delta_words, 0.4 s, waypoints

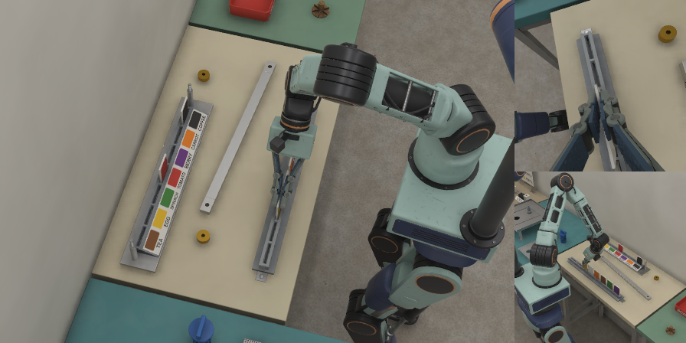R 99 1662 943, -13 86 -49, -97 0 25, 3. Base. Camera 2585, 2 85 52, 100 -3 0

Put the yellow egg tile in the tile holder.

R up 6 tipaway 0 close 3 B500500500
